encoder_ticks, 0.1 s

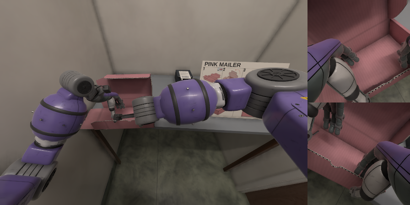R joints 117 14 -104 111 43 -77 103, 475 84 70, -1 10 -99, 100 10 0, 26, tips 15 26 124, 21 67 125, 4 67 126, -13 68 122. L joints 58 32 -12 115 43 -103 34, 501 194 96, -20 -23 -95, -98 0 21, 90, tips 15 6 125, 21 -99 125, 4 -99 126, -13 -100 122. Torso joints 372. Base. Head 4 44. Camera 186 6 475, 72 4 -69, 6 -100 0
3382,2211,865,3312,2536,1172,3224,26,15,26,124,21,67,125,4,67,126,-13,68,122,2707,2408,1917,3361,2539,879,2437,90,15,6,125,21,-99,125,4,-99,126,-13,-100,122,372,0,0,2048,2088,2547

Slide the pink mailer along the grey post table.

3363,2207,851,3301,2512,1183,3231,26,15,26,124,21,67,125,4,67,125,-13,68,121,2733,2432,1885,3367,2547,877,2473,90,15,6,125,21,-99,126,4,-99,126,-13,-100,122,372,0,0,2048,2088,2547
